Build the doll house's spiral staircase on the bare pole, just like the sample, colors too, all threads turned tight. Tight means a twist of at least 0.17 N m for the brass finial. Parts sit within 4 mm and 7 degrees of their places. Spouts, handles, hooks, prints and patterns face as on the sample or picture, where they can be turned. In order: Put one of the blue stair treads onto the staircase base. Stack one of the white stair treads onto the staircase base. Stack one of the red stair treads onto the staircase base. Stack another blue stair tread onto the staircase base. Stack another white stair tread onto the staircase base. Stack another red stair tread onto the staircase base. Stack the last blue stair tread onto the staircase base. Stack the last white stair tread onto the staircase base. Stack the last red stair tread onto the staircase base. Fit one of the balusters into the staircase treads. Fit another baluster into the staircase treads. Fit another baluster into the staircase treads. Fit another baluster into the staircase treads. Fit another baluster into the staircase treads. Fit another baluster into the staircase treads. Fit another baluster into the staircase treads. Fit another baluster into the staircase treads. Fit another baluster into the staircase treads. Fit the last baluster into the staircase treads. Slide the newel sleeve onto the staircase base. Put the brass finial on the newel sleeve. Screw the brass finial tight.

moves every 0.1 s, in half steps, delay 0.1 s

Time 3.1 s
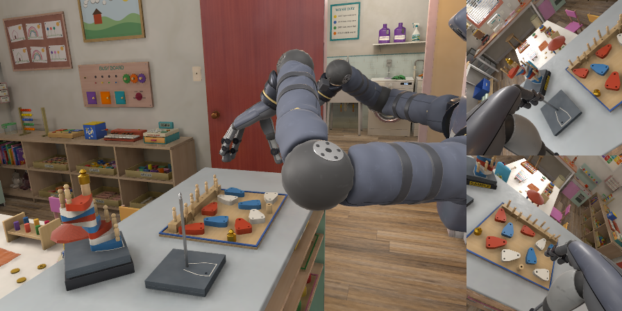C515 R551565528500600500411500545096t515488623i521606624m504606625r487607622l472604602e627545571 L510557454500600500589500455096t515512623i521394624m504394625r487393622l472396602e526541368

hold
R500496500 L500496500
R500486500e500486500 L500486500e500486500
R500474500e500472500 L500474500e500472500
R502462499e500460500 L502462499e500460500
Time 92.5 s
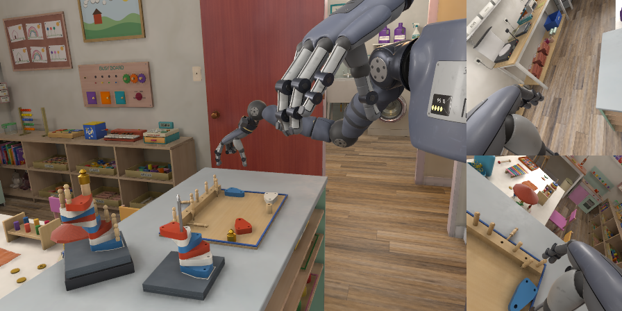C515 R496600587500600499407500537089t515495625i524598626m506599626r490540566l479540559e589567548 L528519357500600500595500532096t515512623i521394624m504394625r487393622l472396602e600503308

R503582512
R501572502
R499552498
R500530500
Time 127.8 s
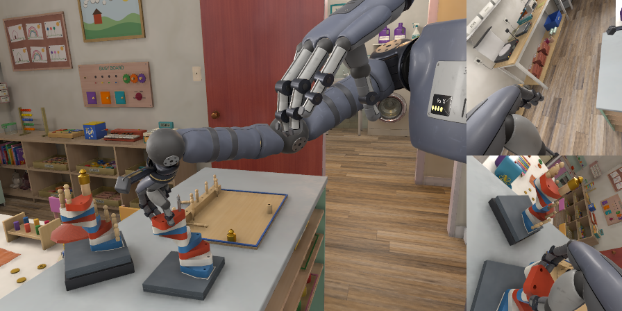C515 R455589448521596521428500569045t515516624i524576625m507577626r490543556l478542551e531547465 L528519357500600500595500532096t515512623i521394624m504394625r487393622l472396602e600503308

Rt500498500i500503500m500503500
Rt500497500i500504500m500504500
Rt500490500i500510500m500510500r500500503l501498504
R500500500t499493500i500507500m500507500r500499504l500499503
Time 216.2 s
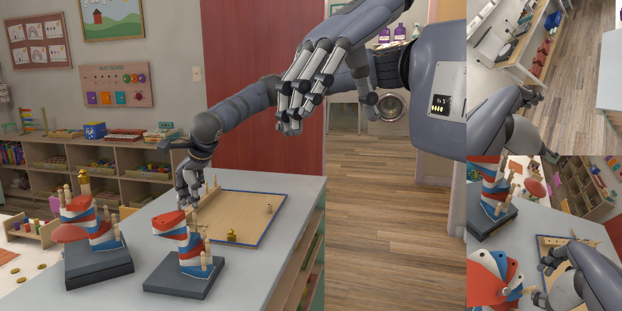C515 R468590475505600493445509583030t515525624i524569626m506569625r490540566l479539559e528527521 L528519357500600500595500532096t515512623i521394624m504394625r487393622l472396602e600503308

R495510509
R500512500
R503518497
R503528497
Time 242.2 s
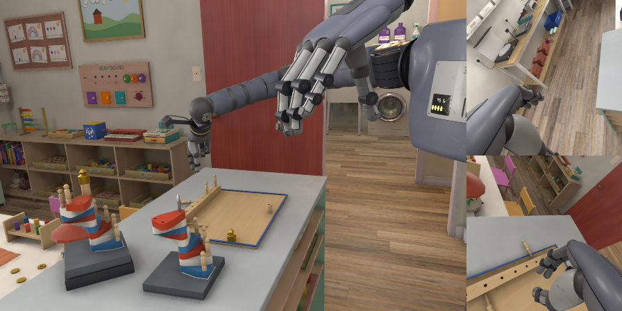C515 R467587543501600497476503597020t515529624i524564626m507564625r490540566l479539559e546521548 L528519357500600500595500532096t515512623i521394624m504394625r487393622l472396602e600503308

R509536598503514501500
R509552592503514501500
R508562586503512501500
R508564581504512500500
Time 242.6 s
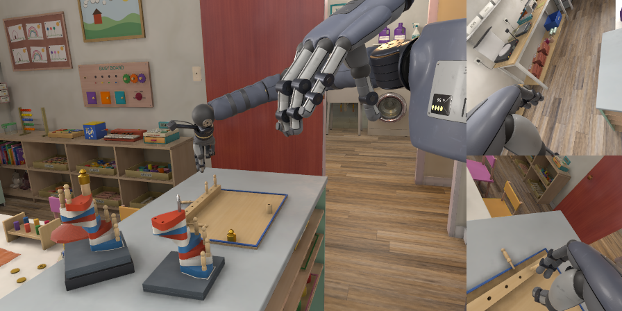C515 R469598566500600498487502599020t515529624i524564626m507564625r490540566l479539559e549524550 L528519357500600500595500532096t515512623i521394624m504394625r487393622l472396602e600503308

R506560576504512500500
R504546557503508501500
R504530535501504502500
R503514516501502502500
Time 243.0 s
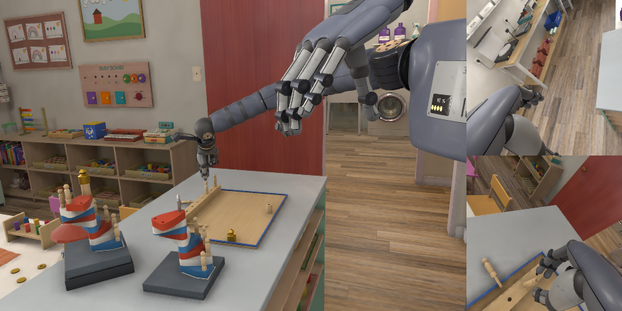C515 R470607578500600500493500600020t515529624i524564626m507564625r490540566l479539559e547529547 L527519357500600500595500532096t515512623i521394624m504394625r487393622l472396602e600503308

Re492494497
hold
R500498500
hold
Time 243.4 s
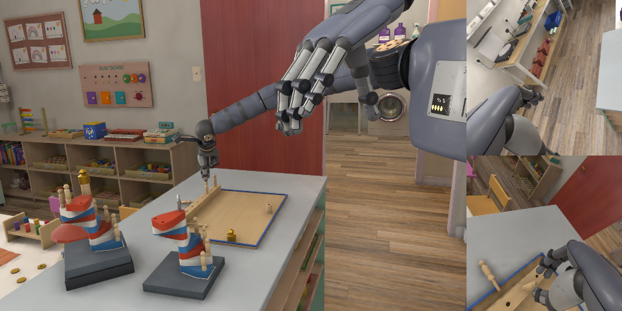C515 R470608579500600500494500600020t515529624i524564626m507564625r490540566l479539559e546528546 L528519357500600500595500532096t515512623i521394624m504394625r487393622l472396602e600502308

hold
R500512500
R500526500
R499532498
R499530498t500504500i500495500m500497500
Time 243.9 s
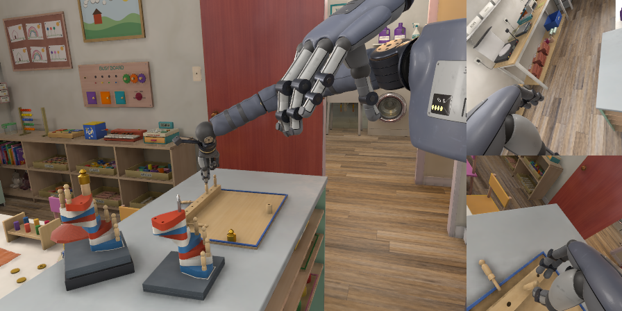C515 R470612579500600500494500600020t515529624i524564626m507564625r490540566l479539559e545531545 L528519357500600500595500532096t515512623i521394624m504394625r487393622l472396602e600503308

R500524500t500505500m500496500
R500518500t500505500i500494500m500496500
R500508500t500504500i500494500m500496500
R500502500t500504500i500494500m500496500
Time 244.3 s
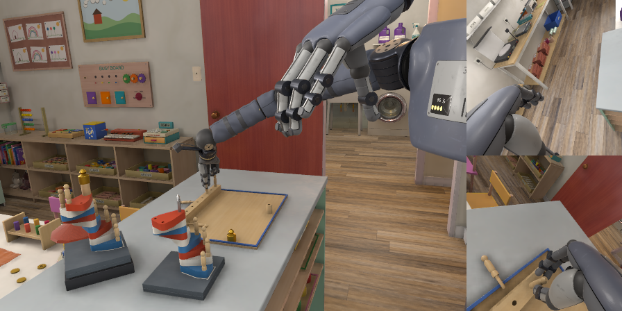C515 R470617579500600500494500600011t515534624i524559626m507561625r490540566l479539559e544533543 L528519357500600500595500532096t515512623i521394624m504394625r487393622l472396602e600503308

Rt500504500i500494500m500495500
Rt500501500i499495499m500495500
R500498500t500499500i499499499m500498500
R500490500t501507498i499497499m500499499r500500499
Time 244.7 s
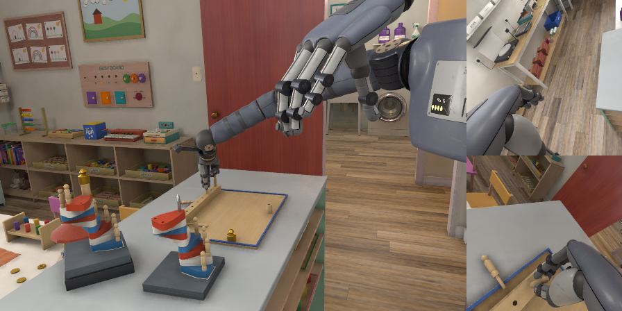C515 R470617579500600500494500600005t515535625i524553626m507556625r490540566l479539559e544533542 L528519357500600500595500532096t515512623i521394624m504394625r487393622l472396602e600503308

R500476500t502513496i499496498m499498498r500500497l500501498
R501450497t502516495i498493498m499496498l501500497
R501428491502498499500m499494497r500500497l501500497
R498414475502494499500t501512496i498492497r500500497l501500497
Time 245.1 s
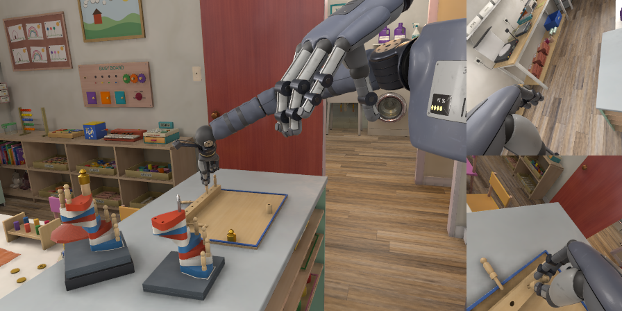C515 R470611579500600500494500600002t515538624i524553626m506557625r490540564l479539558e546530545 L527519357500600500595500532096t515512623i521394624m504394625r487393622l472396602e600503308

R494410455500488500500r500500497
R492418436500482500500r500500497l500500498
R491430421502478499500i499494498r500500497l500500498
R490446409502476499500
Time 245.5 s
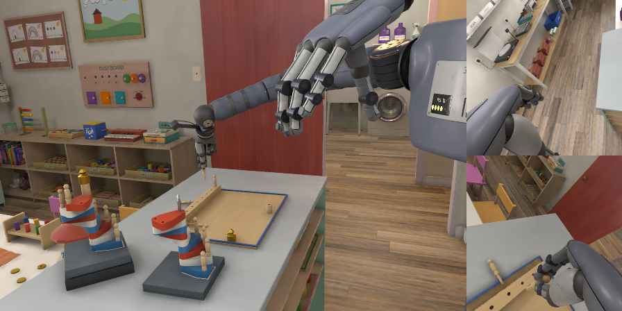C515 R469593570499600501485499599001t514538624i524552625m506556625r491540560l479539555e551522552 L528519357500600500595500532096t515512623i521394624m504394625r487393622l472396602e600503308

R486460400500472500500r499501498l500501498
R486480395500470500500e488490492
R487494393502470499500t501510497i498496499
R486500391503470501500t501508498i499497499m500495498r500501499l500501499
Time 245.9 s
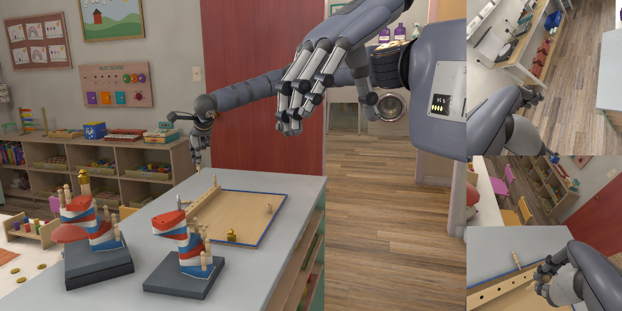C515 R466584550499600503466497594001t515538624i524551625m506557625r490540558l479540552e550520552 L528519357500600500595500532096t515512623i521394624m504394625r487393622l472396602e600503308

R486502391501470502500
R487502393500470500500t501508497r500501499
R487500393500470500500r500501499l500501499
R487500393501470502500
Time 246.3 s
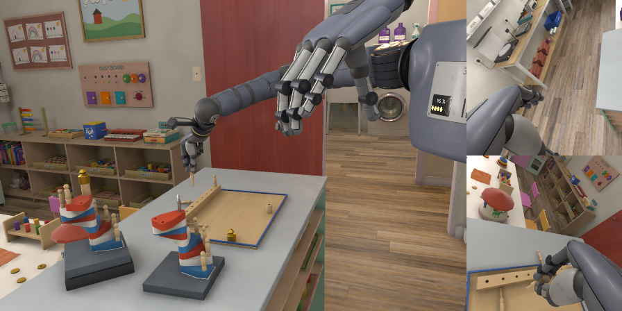C515 R463584526498600504446496584001t515538624i524551626m506557625r490541557l478541552e545521547 L528519357500600500595500532096t515512623i521394624m504394625r487393622l472396602e600503308

R486500391501470502500
R486500391501470502500r500502499e464504457
R486500391501470502500e466500456
R487500393501470502500
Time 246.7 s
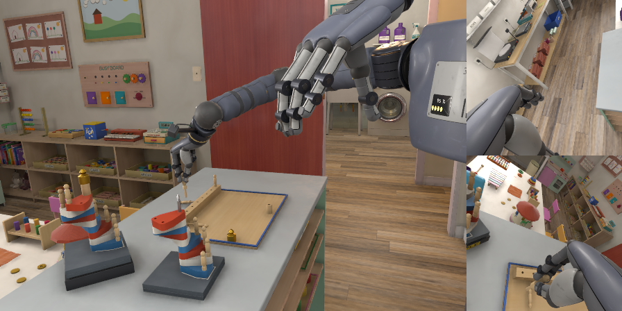C515 R460584503496600504429494570001t515538624i524551626m506557625r490542556l478542551e538523539 L528519357500600500595500532096t515512623i521394624m504394625r487393622l472396602e600503308

R488500394501470502500
R488500401501472502500
R489500413501476502500
R492500436501484502500
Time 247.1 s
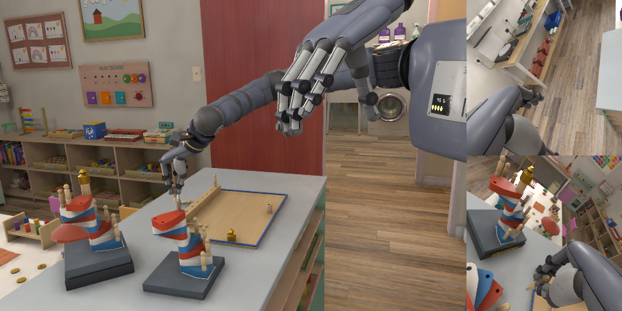C515 R457584480494600504415493553001t515538624i524551626m506557625r490543555l478542551e531525528 L528519357500600500595500532096t515512623i521394624m504394625r487393622l472396602e600503308

R496500460500490500500
R499500483
R498500496498498501500
R501500502
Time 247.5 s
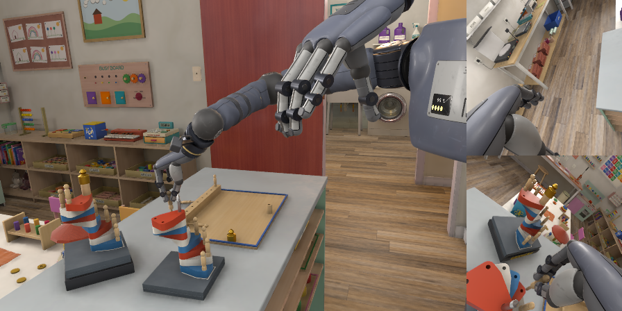C515 R456585470493600504411492545001t515538624i524551626m506557625r490543555l478542551e529526523 L528519357500600500595500532096t515512623i521394624m504394625r487393622l472396602e600503308

hold
hold
R502508499498500501500e502496504
R504518498495500504500
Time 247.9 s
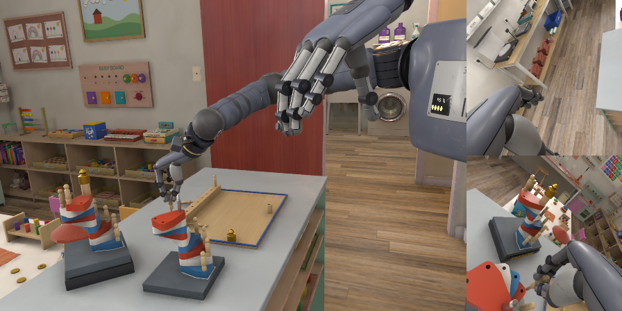C515 R456585470493600503411492545001t515538624i524551626m506557625r490543555l478542551e529526523 L528519357500600500595500532096t515512623i521394624m504394625r487393622l472396602e600503308

R504520498
R503518501
R501518502
R500518500
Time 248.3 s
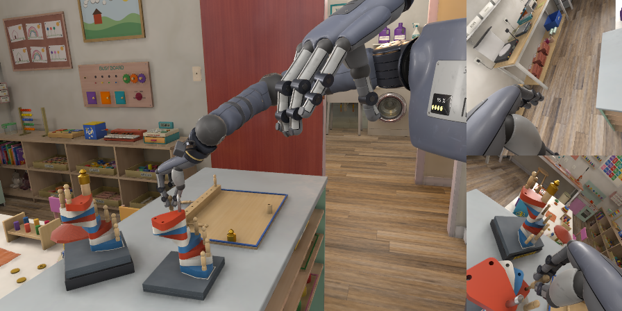C515 R457589470491600501411491545001t515538624i524551626m506557625r490543555l478542551e529527524 L528519357500600500595500532096t515512623i521394624m504394625r487393622l472396602e600502308

R500516500t500509497i498496498m500494497
Rt501510497
Rt501511497i498495498m500493497
hold
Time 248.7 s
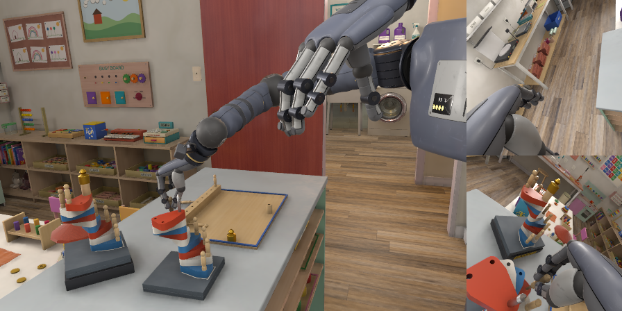C515 R457589470490600501411491545001t514538624i524551625m506556625r490543555l478542551e529527524 L528519357500600500595500532096t515512623i521394624m504394625r487393622l472396602e600502308

R501510502t501508498i499496499m500495498
R501506502t500503499i500499499m500498499
R501500502499500498500t500499500i500501500m500501500
R498496501498500490500t500498500i500502500m500502500
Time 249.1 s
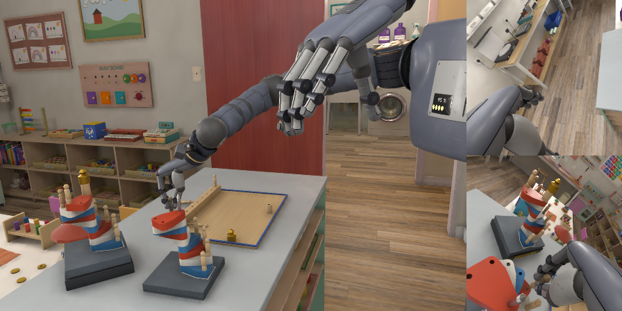C515 R457589470491600501411491545001t515538624i524552625m506557625r490543555l478542551e529527524 L528519357500600500595500532096t515512623i521394624m504394625r487393622l472396602e600503308

R496490502496500484500t500496500i500503500m500503500
R496482502495500478500t500495500i500504500m500504500
R498478501494500476500t500488500i501516500m500512500r500498504l500498504
R497484499496500484500t500490500i501519499m500513499l500499503
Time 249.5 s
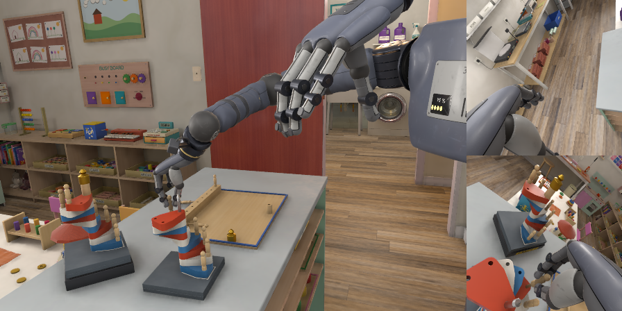C515 R456588470501600498411502545009t514534624i524555625m506561625r490543555l478542551e529526523 L527519357500600500595500532096t515512623i521394624m504394625r487393622l472396602e600503308

Ri499513499m500509500r500498507l501498506
R501500502499500498500i499503500m500501500r500499504l500499503
Rm500497501l500500503
Rr500500502l500500502
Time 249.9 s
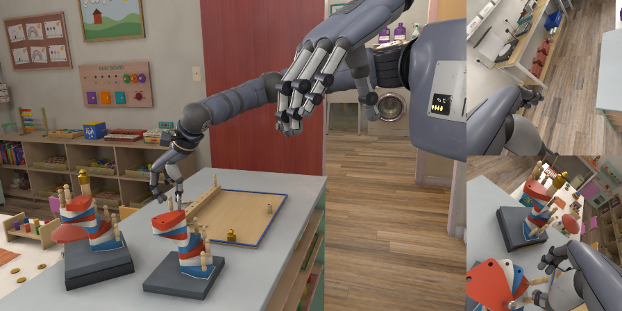C515 R456585470509600496411509545032t514525624i524571625m506572625r490541562l478540556e528525522 L528519357500600500595500532096t515512623i521394624m504394625r487393622l472396602e600502308

R500498500
R498486501t501500500r500500502
R493476505r500500502l501500501
R481478517
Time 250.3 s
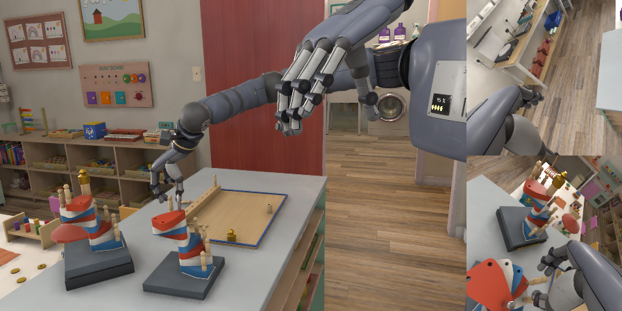C515 R456584470509600496411510545030t515524624i524570625m506569625r490541564l478540558e528524522 L528519357500600500595500532096t515512623i521394624m504394625r487393622l472396602e600502308

R472486525
R473496522l500499501
R482504514
R491510504e498496496
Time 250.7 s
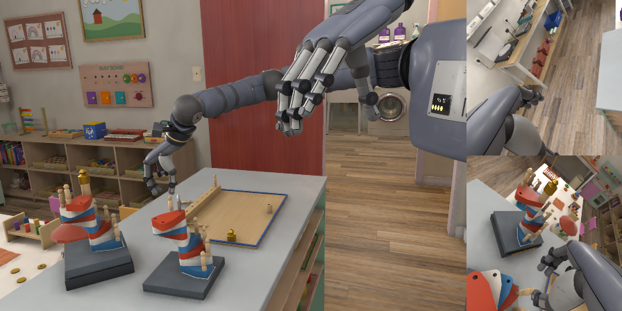C515 R452581474509600496411510545030t515524624i524570625m506569625r490541565l479539559e528523522 L528519357500600500595500532096t515512623i521394624m504394625r487393622l472396602e600502308

R497512497
R502518490
R505528487
R505538491t500499501
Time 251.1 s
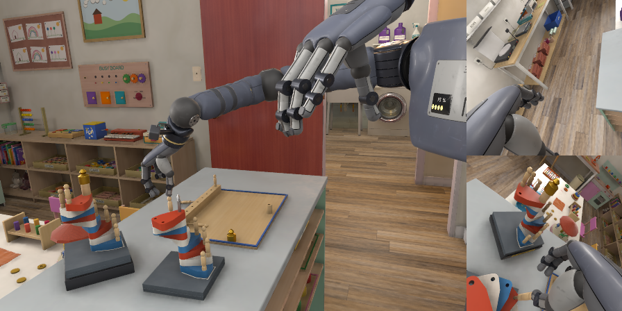C515 R450583474508600495411510545030t515525624i524570625m506569625r490541566l479539560e527523521 L528519357500600500595500532096t515512623i521394624m504394625r487393622l472396602e600502308

R500546500
R498554505t499500501
R499562507
R500568511t501507500
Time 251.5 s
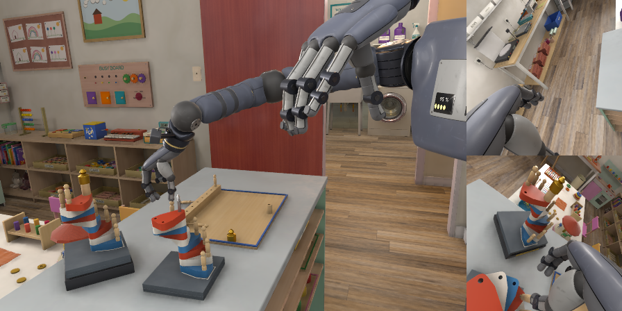C515 R451585472508599494411510545037t514518625i524570625m506569625r490541566l479539560e527525519 L529519356500600500595500532096t515512623i521394624m504394625r487393622l472396602e600502308

R500578511t501509500
R500580511t502510500
R501578513t502512500
R484512503499500498500t503510500i500502500m500502500 L480506504
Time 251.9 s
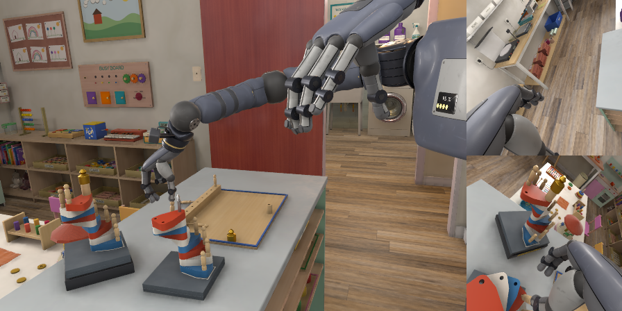C515 R451585472509599492411512544037t513518624i524570625m506569625r490541566l479539560e527525518 L530519356499600500595501532096t515512623i521394624m504394625r487393622l472396602e600502308

Rt503510500
R486514502t502507500
Rt500498500
Rt499495500
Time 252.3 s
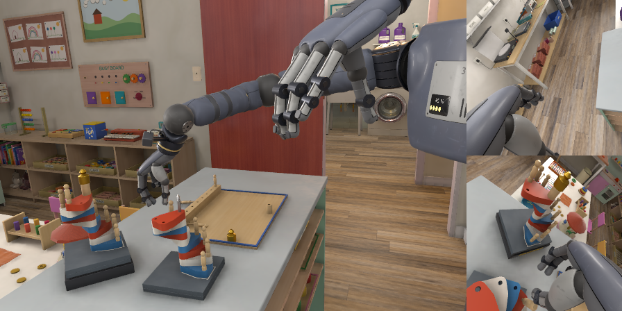C515 R448588472512599491412515544029t516527624i524571625m506571625r490541566l479539560e527526518 L526520357501600500595499532096t515512623i521394624m504394625r487393622l472396602e600503308

R507492497502500504500t499497500i500498500m500498500
R504500498503500503500
R503506503503500503500
R510508504504500505500
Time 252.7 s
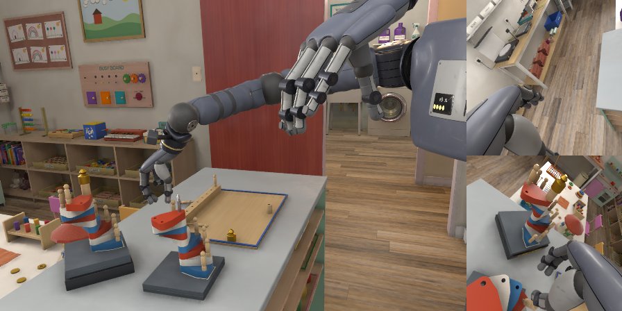C515 R449587472509599493411511545030t515524625i524570625m506570625r490541566l479539560e527526519 L528519357500600500595500532096t515512623i521394624m504394625r487393622l472396602e600502308

R516504502506500504500
R515500500506500504500
hold
hold
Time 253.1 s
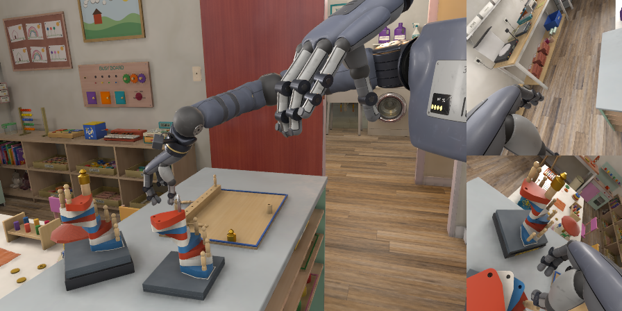C515 R452587473506600496411507545030t515525625i524570625m506569625r490541566l479539560e528526520 L528519357500600500595500532096t515512623i521394624m504394625r487393622l472396602e600502308

hold
R500502500
hold
R504494498
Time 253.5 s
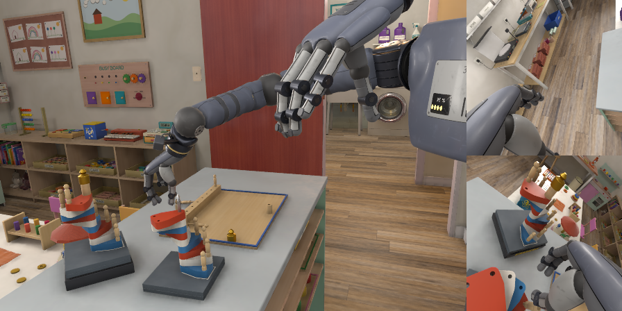C515 R451588473506600497411507545030t515525625i524570625m506569625r490541566l479539560e528526520 L527519357500600500595500532096t515512623i521394624m504394625r487393622l472396602e600502308

R506486498
R504478498
R502474499
R504478500t500502500m500499500
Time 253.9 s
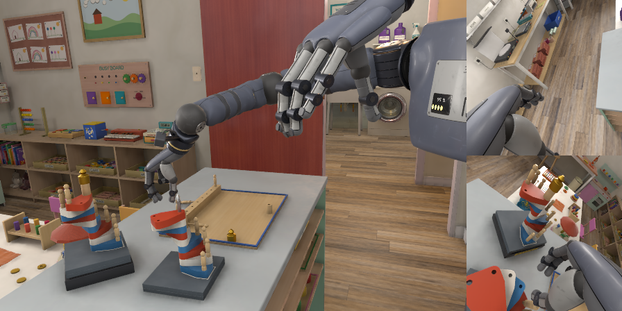C515 R452585472506600496411507545030t515525625i524570625m506569625r490541566l479539560e528525521 L528519357500600500595500532096t515512623i521394624m504394625r487393622l472396602e600502308

R513490499502498504500t500507499i500497500m500497499r500500499l500501499
R523498497503500507500t500502500i500499500m500499500r500499500l500501500
R533500497504500509500t500506498i499497499m500497499l500500499e508494518
R535498496506500508500t500499500i500498500m500499500l500500501
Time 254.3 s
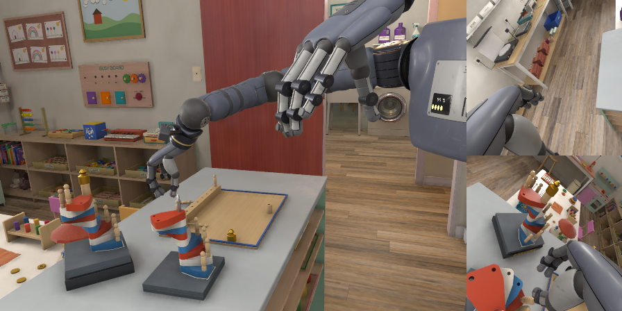C515 R455582472503600498411504545024t515529624i524568625m506567625r490541565l478539559e529524523 L528519357500600500595500532096t515512623i521394624m504394625r487393622l472396602e600502308

R527498497506500508500
R516502497t500497501
hold
hold
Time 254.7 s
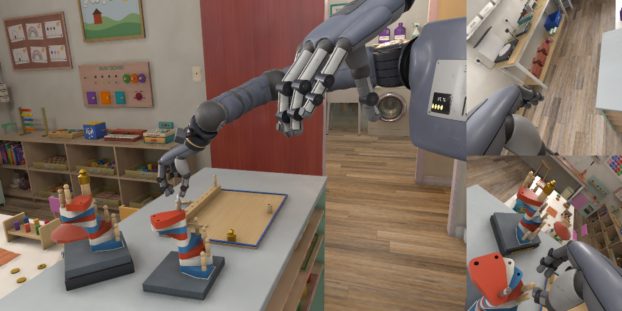C515 R460582471498600501411497545023t515528624i524566625m506566625r490540566l478539560e530524526 L528519357500600500595500532096t515512623i521394624m504394625r487393622l472396602e600502308

R500500500
hold
hold
hold
R499498498
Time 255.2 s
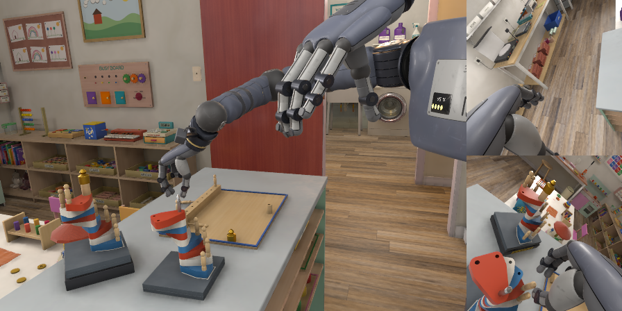C515 R460582471498600501411498545024t515528624i524566625m506566625r490540566l478539560e530524526 L528519357500600500595500532096t515512623i521394624m504394625r487393622l472396602e600502308

hold
hold
hold
R502516499
R503530497t500504500i500496500m500497500
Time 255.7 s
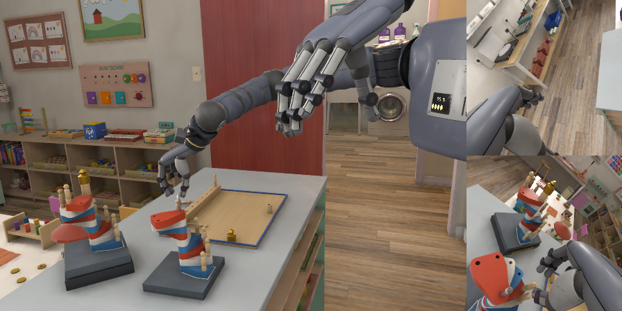C515 R460582471498600501411498545024t515528624i524566625m506566625r490540566l478539560e530524526 L528519357500600500595500532096t515512623i521394624m504394625r487393622l472396602e600502308

R501530497t500505500i500495500m500496500
R499518498t500505500i500495500m500496500
Rt500504500i500495500m500496500
R503502501t500504500i500495500m500496500
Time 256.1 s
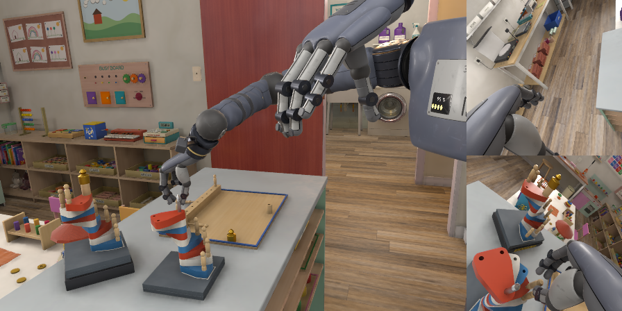C515 R460587470498600501411498545014t515532624i524561625m506562625r490540566l478539560e530526525 L528519357500600500595500532096t515512623i521394624m504394625r487393622l472396602e600502308

Rt500504500i500495500m500496500
Rt500505500i500495500m500496500
Rt499500500i500494500m500496500
R498500501i500499499m500496500
